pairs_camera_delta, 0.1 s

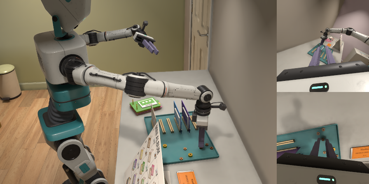R 291 234 1402, 6 87 49, -22 49 -84, 24. L 91 -232 1725, 39 59 -70, -79 -17 -59, 22. Base. Camera 1761, -6 -87 -49

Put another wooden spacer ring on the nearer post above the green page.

R: position x=+0 y=+5 z=+3 rotation rx=+0.2 ry=+0.2 rz=+0.7 | L: position x=+0 y=+0 z=+0
